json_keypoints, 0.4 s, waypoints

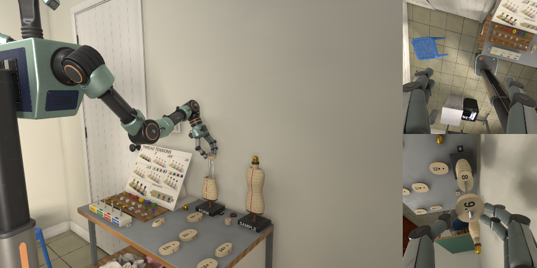R 588 -405 290, 1 -43 -90, 97 -21 11, 43, tips 0 -31 145, 12 32 147, -12 26 146. L 314 327 547, 0 0 -100, 0 -100 0, 126, tips 0 75 145, 12 -74 147, -12 -74 147. Base. Camera -498 -995 591, 85 50 -16, 50 -87 -2
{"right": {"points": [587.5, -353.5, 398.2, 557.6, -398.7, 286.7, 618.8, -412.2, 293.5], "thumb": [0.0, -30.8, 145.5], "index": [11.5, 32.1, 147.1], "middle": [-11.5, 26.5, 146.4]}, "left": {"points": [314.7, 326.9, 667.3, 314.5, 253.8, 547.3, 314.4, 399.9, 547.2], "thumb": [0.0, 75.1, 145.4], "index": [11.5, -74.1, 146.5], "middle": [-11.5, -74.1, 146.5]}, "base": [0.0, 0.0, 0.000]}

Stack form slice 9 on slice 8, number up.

{"right": {"points": [587.3, -353.8, 351.2, 564.7, -400.6, 240.3, 611.6, -410.9, 245.7], "thumb": [0.0, -20.2, 143.3], "index": [11.5, 20.0, 144.9], "middle": [-11.5, 21.5, 145.1]}, "left": {"points": [314.6, 326.6, 667.3, 314.5, 253.7, 547.3, 314.5, 399.8, 547.3]}, "base": [-0.1, -0.1, 0.000]}
